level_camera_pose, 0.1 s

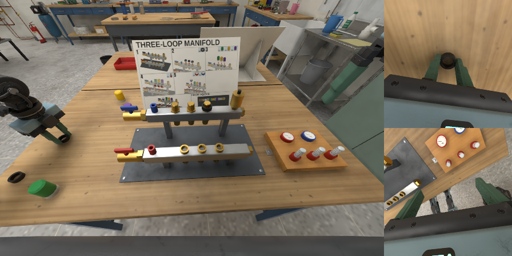R 328 149 194, -1 100 0, 96 1 -29, 110. L -495 390 296, -1 100 -1, 22 1 98, 31. Base. Head 0 49. Camera 409, 0 75 66, 100 0 0
R582537299499600500596501471110 L376598324499600499522501598031 B500500500 E500500

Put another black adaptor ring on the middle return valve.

L380591325499600499522501598000
